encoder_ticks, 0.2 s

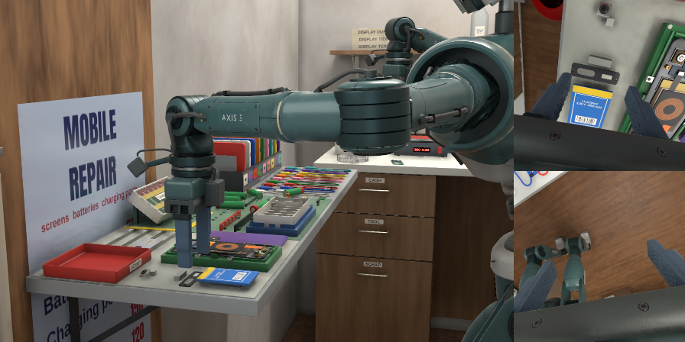R joints 101 78 -76 119 -75 110 -136, 346 -347 1101, 1 0 -100, 0 -100 0, 110. L joints 42 88 -46 101 88 -87 28, 374 494 944, 0 0 -100, 26 -96 0, 66. Torso joints 402. Base. Camera -188 1239 1230, 51 -84 -17, -86 -52 -1
3202,2937,1186,3404,1192,3301,500,110,2531,3050,1529,3197,3048,1056,2363,66,402,0,0,2048

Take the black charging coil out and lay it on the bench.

3202,2937,1186,3403,1192,3301,500,110,2548,3038,1548,3270,3048,1016,2442,52,402,0,0,2048
